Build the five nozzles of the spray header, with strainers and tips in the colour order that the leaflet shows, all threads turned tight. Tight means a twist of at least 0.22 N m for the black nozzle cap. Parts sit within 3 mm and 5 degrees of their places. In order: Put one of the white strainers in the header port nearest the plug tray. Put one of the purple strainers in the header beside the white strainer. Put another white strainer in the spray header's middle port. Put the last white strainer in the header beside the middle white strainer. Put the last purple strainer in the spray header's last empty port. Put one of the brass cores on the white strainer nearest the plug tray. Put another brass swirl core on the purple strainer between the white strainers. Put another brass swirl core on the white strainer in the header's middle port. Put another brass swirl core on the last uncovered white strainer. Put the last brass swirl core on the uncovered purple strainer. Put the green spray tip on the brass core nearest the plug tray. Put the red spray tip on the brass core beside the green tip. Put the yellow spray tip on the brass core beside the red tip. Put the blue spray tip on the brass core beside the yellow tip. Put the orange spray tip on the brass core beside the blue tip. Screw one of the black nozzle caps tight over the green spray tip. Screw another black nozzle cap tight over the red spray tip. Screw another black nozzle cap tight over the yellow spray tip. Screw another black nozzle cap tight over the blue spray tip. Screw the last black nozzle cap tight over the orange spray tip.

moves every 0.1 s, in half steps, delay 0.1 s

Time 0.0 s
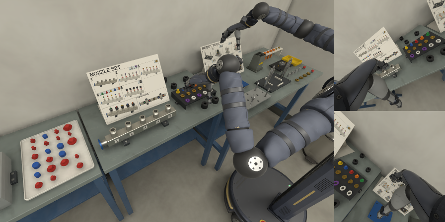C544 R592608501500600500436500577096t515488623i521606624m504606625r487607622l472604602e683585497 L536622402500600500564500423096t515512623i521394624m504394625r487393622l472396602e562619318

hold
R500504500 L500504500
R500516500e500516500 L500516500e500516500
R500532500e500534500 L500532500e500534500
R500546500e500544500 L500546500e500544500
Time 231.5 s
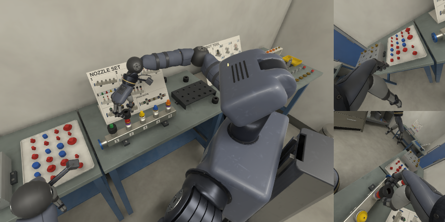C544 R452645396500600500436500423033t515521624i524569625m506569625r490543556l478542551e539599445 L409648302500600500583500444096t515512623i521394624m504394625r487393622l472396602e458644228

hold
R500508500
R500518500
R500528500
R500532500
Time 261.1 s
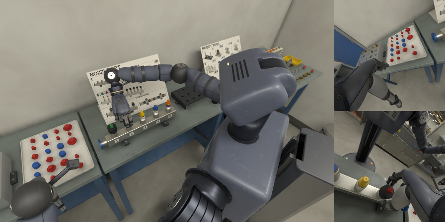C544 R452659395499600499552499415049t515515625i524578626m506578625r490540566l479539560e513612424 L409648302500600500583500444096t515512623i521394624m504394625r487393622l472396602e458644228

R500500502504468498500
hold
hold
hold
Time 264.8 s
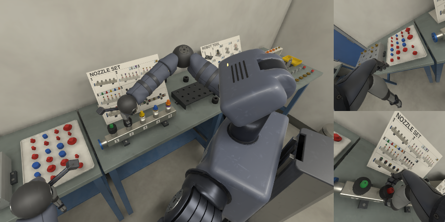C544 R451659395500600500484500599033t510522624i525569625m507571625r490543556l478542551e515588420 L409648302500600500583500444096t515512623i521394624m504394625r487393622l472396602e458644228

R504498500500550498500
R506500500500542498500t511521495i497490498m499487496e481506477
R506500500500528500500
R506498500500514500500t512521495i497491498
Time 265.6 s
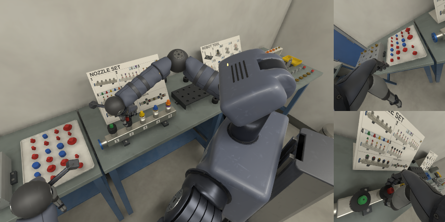C544 R451659396500600500514500599032t511522624i525568625m507571626r490543556l478542551e511589415 L409648302500600500583500444096t515512623i521394624m504394625r487393622l472396602e458644228

R504500500500504500500t499500500i500499500m500499500
Rt500498500i500501500m500502500
Rt500498500i500503500m500503500
Rt501497500i500504500m500504500
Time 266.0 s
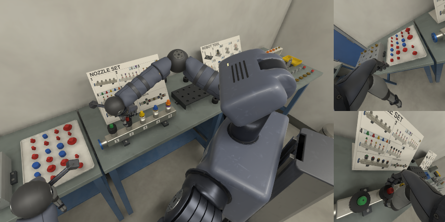C544 R452659396500600501516499599037t510519624i525570626m506573626r490543556l478542551e511589415 L409648302500600500583500444096t515512623i521394624m504394625r487393622l472396602e458644228

Rt502493500i499510500m500507500r500499502l500499501
R500492500498498498500t503491500i499513500m500509500r500497503l500500503
R500480500498490496500t503493500i499509499r500498506l500499503
R500466500500482496500t502497500r500499504l501498506
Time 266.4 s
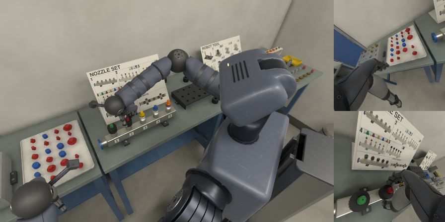C544 R452657396501600500513500599056t513512624i524582626m506581626r490540559l478541553e511588415 L409648302500600500583500444096t515512623i521394624m504394625r487393622l472396602e458644228

R500454500500474494500r500500503
R508450508500470492500t501500500r500500502l500500503
R521458523500468492500r500500502l500500502
R539470545502466492500r500500502
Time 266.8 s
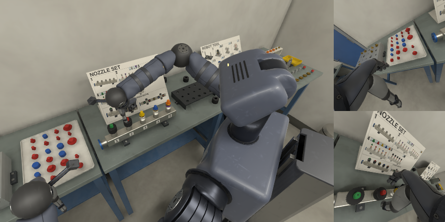C544 R454648397506600500492500600057t514511624i524583625m506583626r490540563l478540558e516582419 L409648301500600500583500444096t515512623i521394624m504394625r487393622l472396602e458644228

R556478566502468490500r500500502e572472564
R566484576502468490500r500500502l501500501e584478569
R571488580502468492500r500500502e592486569
R571494580502468492500e598496565
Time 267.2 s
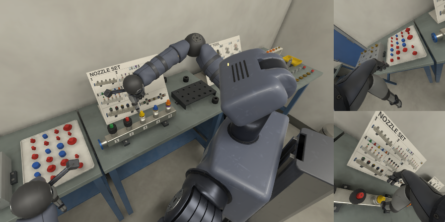C544 R467644413512599504468500595057t515511624i524583625m506583626r490540565l479539559e533578433 L409648302500600500583500444096t515512623i521394624m504394625r487393622l472396602e458644228

R569498580504468492500e600502559
R567498580504468492500e602508553
R565500582504468492500e606514547
R565502582506468492500e609522541
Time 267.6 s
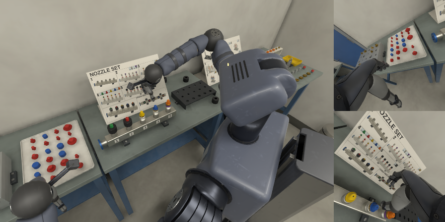C544 R481644431516598510446500584057t515511624i524583625m506583626r490540566l479540559e556580445 L409648302500600500583500444096t515512623i521394624m504394625r487393622l472396602e458644228

R565504584506468492500e611528534
R563504584506468492500e611534526
R561506584506468494500e613540518
R561508586508468494500e610546510
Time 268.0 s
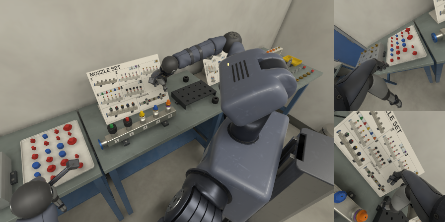C544 R495645449518597518428500569057t515511624i524583625m506583626r490540566l479540559e579587451 L409648302500600500583500444096t515512623i521394624m504394625r487393622l472396602e458644228

R559508588508468494500
R555510588508468496500
R553512590508468496500
R551514592508468496500
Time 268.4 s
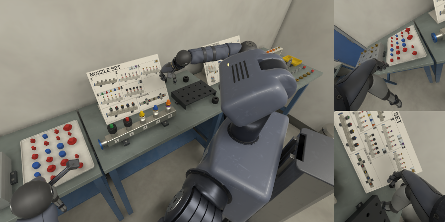C544 R506647468516595528414500550057t515511624i524583625m506583626r490540566l479540559e600598451 L409648302500600500583500444096t515512623i521394624m504394625r487393622l472396602e458644228

R549514592508468496500
R543516595508468496500
R535520595510466496500
R527524597510466498500
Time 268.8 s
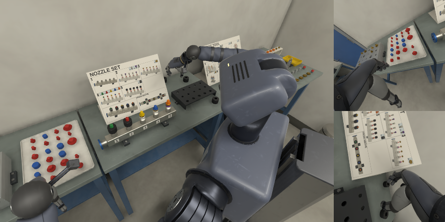C544 R515650489511593536404500528057t515511624i524583625m506583626r490540566l479540559e611607449 L409648302500600500583500444096t515512623i521394624m504394625r487393622l472396602e458644228

R519526599510468500500
R505528598510468500500
R487532594510466500500
R472532579510470500500
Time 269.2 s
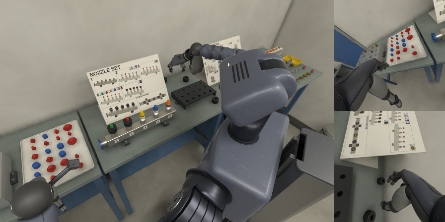C544 R516657510502590543400500505057t515511624i524583625m506583626r490540566l479540559e607607450 L409648302500600500583500444096t515512623i521394624m504394625r487393622l472396602e458644228

R468526557508478500500
R465524533506486500500
R465528517
R464530509e458498509
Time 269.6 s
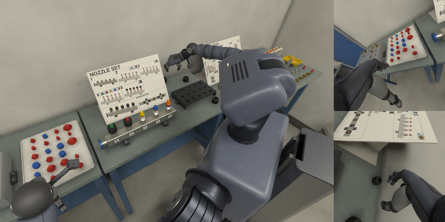C544 R508662519497588547400500494057t515511624i524583625m506583626r490540566l479540559e596607453 L409648302500600500583500444096t515512623i521394624m504394625r487393622l472396602e458644228

R464532507e456498509
R462530507
R462532507
R464532509
